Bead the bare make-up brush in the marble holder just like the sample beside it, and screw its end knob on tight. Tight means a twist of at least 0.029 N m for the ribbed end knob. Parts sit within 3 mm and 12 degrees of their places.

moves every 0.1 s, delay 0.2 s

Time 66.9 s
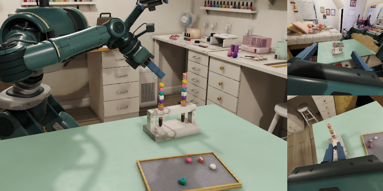C518 R516565494568570523532500405013e420540436 L513512625516510402403522486110e455562685

R501508501
R500508500
hold
R500501500
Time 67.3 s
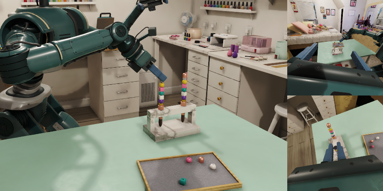C518 R517568495568570523532500405013e421541437 L513512625516510402403522486110e455562685

hold
hold
hold
R500501500500500500510
hold
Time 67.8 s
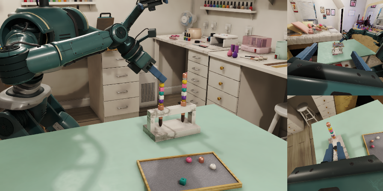C518 R517569495568569523532500405013e421542437 L513512625516510402403522486110e455562685

hold
hold
R497498499
R493495497
R487491494
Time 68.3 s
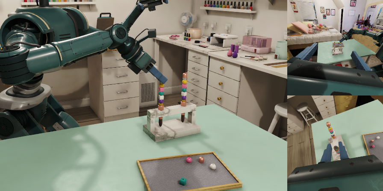C518 R517569495568569523532500405023e421542437 L513512625516510402403522486110e455562685

R481489490500501500500
R485495484500503500500
R498507478500506500500
R511520473500509501500
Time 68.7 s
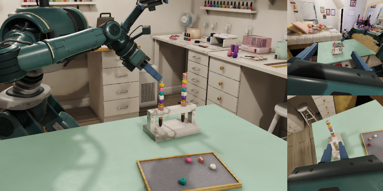C518 R511566492568569522531500405023e415540435 L513512625516510402403522486110e455562685

R519528469500511501500
R522531467500512500500
R522532465500513499500
R522533465500513500500
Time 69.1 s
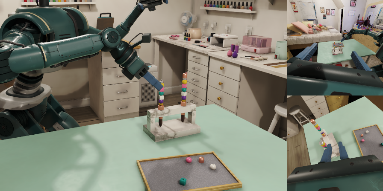C518 R514573481570570514519500402023e412541435 L513512625516510402403522486110e455562685

R522533465500513500500e512507503
R522532466500512500500
R522531465500512499500
R521531467500512500500
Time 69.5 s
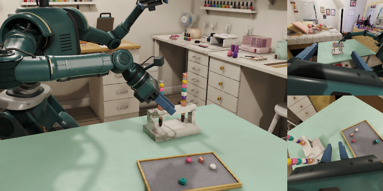C518 R524587466571570500500500400023e416544436 L513512625516510402403522486110e455562685

R519528470499511500500
R515523476499509500500
R510515484500506499500
R506508492500504499500
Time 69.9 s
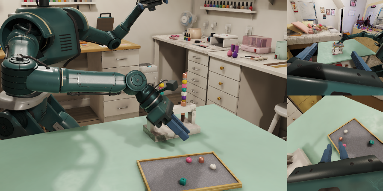C518 R533601451570570488483500401023e423550438 L513512625516510402403522486110e455562685

R502502497
hold
hold
hold
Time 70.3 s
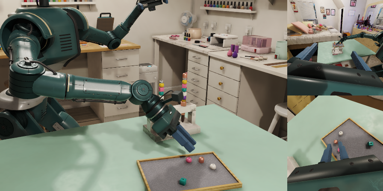C518 R536605446570570483477500403023e426552440 L513512625516510402403522486110e455562685

R506504499
R512508497
R516513497
R516515496
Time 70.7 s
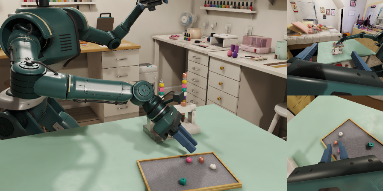C518 R538606446570570483477500403023e427552440 L513511625516510402403522486110e455562685

R511514497
R505511499
R502506500
hold
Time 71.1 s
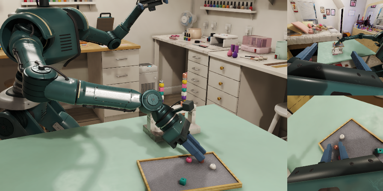C518 R543612445570570483477500403023e433556444 L513512625516510402403522486110e455562685

hold
hold
R500500500500500500487
hold
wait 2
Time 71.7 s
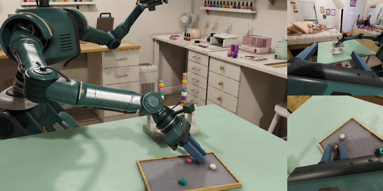C518 R544613445570570483476500403022e433556444 L513512625516510402403522486110e455562685

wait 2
R500497500
R500492500
R498482502500499500500
R494472505500498500500
